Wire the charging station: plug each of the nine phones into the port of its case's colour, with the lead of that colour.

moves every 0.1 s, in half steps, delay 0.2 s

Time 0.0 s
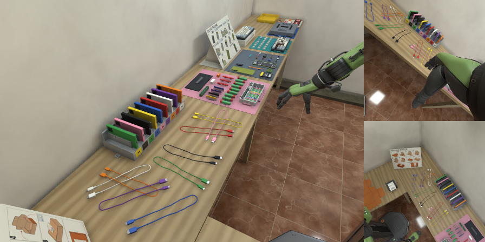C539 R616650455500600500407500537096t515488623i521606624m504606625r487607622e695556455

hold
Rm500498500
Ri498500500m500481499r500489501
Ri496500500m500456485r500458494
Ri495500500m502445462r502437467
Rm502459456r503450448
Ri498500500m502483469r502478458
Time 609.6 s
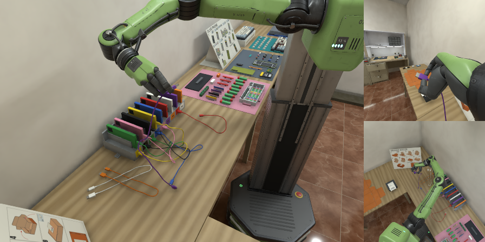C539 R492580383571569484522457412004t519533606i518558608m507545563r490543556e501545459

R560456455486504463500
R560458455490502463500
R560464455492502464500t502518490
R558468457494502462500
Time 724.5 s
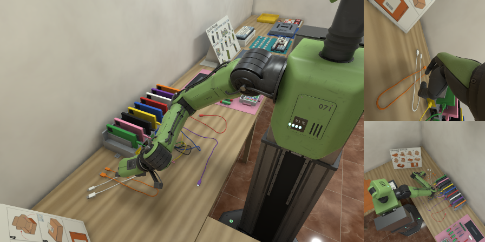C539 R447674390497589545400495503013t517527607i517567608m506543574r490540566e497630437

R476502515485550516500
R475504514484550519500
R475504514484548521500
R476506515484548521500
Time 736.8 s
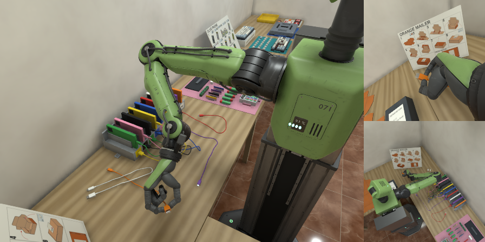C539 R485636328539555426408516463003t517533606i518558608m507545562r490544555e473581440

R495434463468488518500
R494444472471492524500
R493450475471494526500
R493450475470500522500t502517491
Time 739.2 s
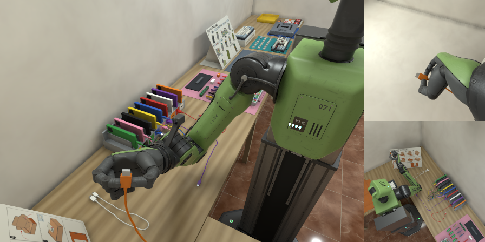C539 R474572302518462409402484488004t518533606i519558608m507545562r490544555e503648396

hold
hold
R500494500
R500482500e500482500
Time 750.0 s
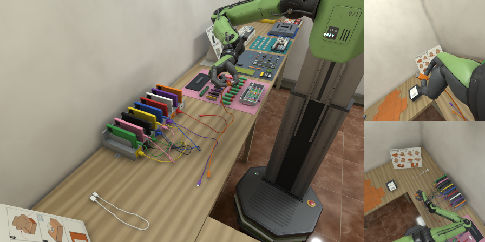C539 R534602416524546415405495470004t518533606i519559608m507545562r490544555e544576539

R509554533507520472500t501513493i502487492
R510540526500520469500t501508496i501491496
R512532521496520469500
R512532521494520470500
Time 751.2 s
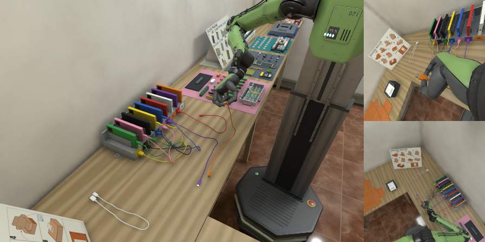C539 R538633436504544410414547519004t517533606i518559609m507545562r490544555e570594547

R498556547517530485500
R497550544516530488500
R495546540516532488500
R492546539518532487500
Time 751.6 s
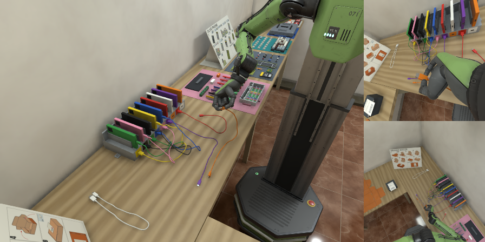C539 R537645446490554416426552542004t517533606i518559609m507545562r490544555e580600546

R490544538521530488500
R488544539522528490500
R483544539522528490500
R481542538523528489500
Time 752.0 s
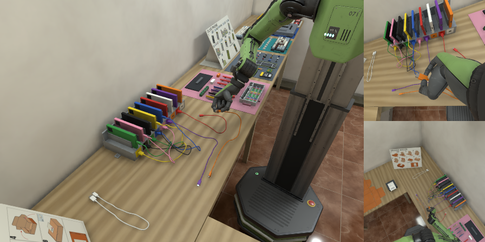C539 R535655455478566428442551564004t518533606i518559609m507545562r490544555e587607541

R478540537524528491500
R475538536524528491500
R472536534524528490500
R469536533523528489500
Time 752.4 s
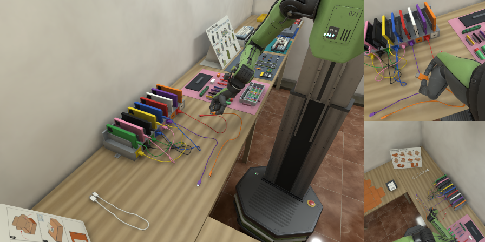C539 R531665464471578445460543581004t518533606i518559609m507545562r490544555e587614534

R465538533526528490500
R459538535526528490500
R457538534524528491500t502509495i502490494
R454536533523528489500t502508496i502491495
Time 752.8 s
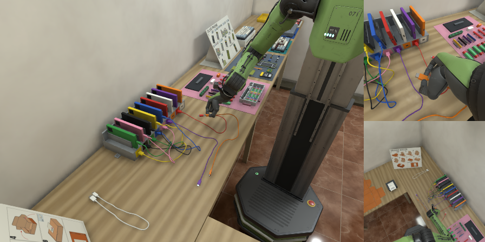C539 R524673472468588465481530594004t518533606i518559609m507545562r490544555e583620525

R450534531522528490500t501508496
R450532529522528490500t500509495i501490494
R446532531520530490500t501511495i501488493
R443532530516532492500t501513494i502487492
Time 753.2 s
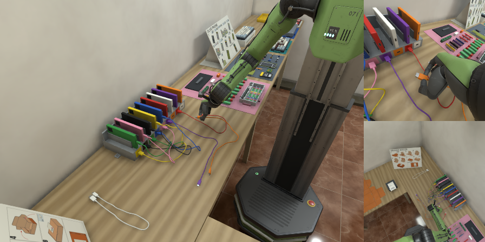C539 R515681479470595486502515599004t518533606i519559608m507545562r490544555e575623513

R449526527513534498500t501515492i503485491
R456518524509536505500t502517491i504484490
R465512519506534508500t502518490i503483489
R472508516504532509500t502517491i503484490
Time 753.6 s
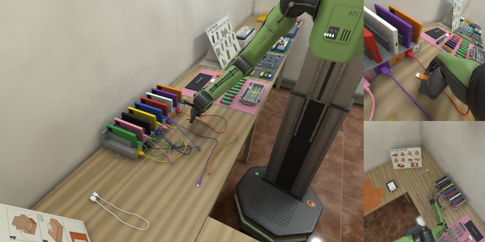C539 R503688486473596505529504596003t518533606i519558608m507545562r490544555e565623502

R480506514504526509500t502516492i503485491
R487504511503520507500t502511495i502489494
R494502505502512504500t501508496i501492495
hold
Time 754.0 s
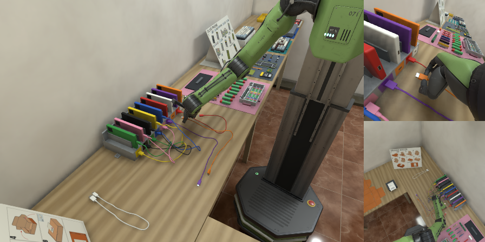C539 R498689489469594512545503589003t518533606i519558608m507545562r490544555e560621496

hold
hold
hold
hold
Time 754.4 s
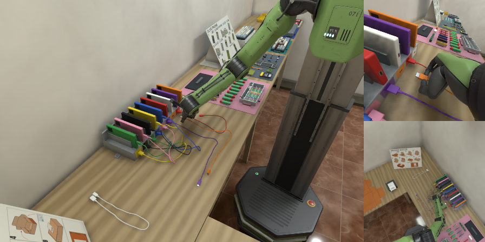C539 R498689489469594514549503587004t518533606i518559608m507545562r490544555e559621495

hold
hold
hold
hold
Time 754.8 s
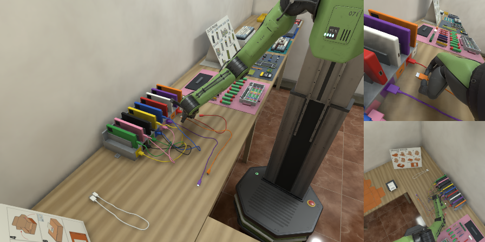C539 R498689489469594514548503587004t518533606i518559608m507545562r490544555e559621495

hold
hold
hold
hold
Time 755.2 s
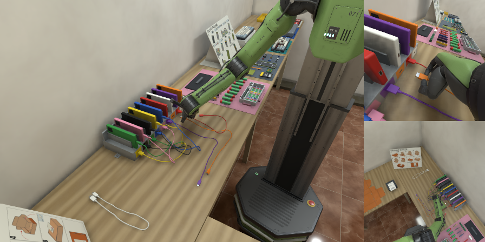C539 R498689489469594514548503587004t518533606i518559608m507545562r490544555e559621495

hold
hold
R500500500
hold
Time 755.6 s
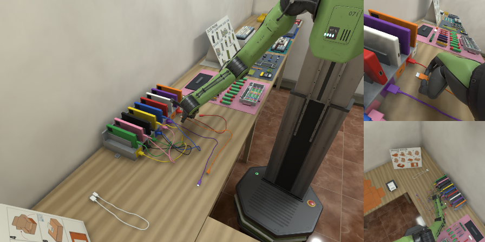C539 R498689489469594514548503587004t518533606i518559608m507545562r490544555e559621495

hold
hold
hold
hold
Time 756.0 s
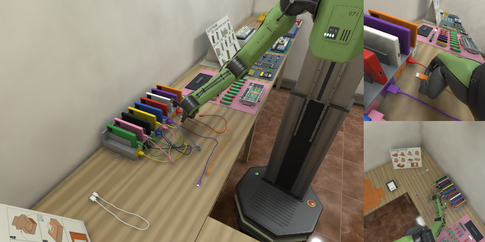C539 R498689489469594514548503587004t518533606i518559608m507545562r490544555e559621495

hold
hold
hold
hold
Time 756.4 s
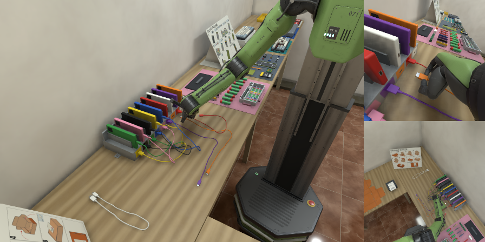C539 R497689489469594514548503587004t518533606i518559608m507545562r490544555e559621495

hold
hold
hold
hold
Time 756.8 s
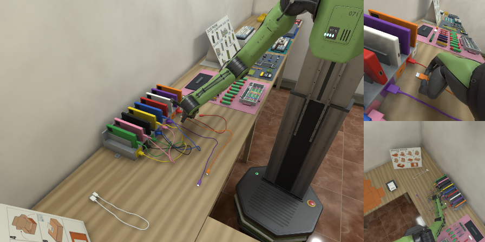C539 R497689489469594514548503587004t518533606i518559608m507545562r490544555e559621495

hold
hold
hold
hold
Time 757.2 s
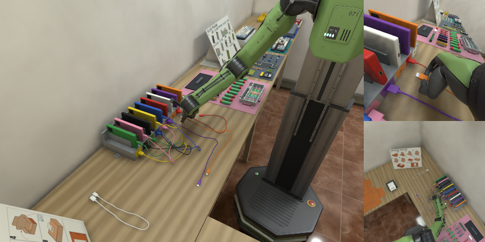C539 R497689489469594514548503587004t518533606i518559608m507545562r490544555e559621495

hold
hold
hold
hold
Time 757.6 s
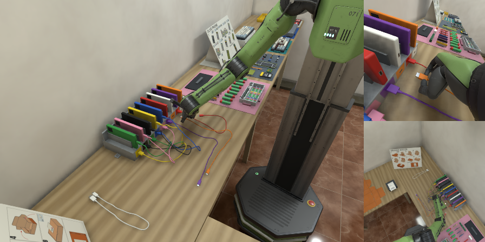C539 R498689489469594514548503587004t518533606i518559608m507545562r490544555e559621495

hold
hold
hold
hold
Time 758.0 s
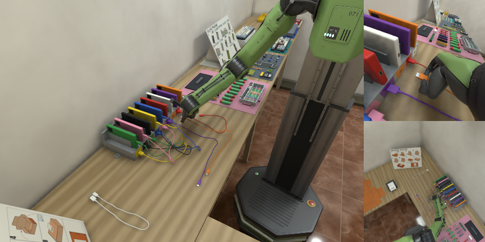C539 R498689489469594514548503587004t518533606i518559608m507545562r490544555e559621495

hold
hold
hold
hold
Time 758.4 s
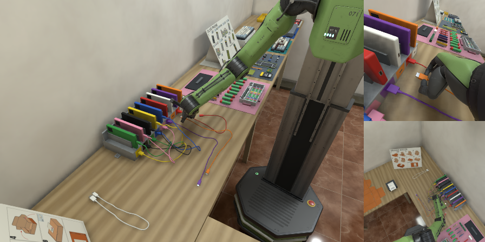C539 R497689489469594514548503587004t518533606i518559608m507545562r490544555e559621495

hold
R487504506501500497500
R475510512500502496500
R467512514500504496500
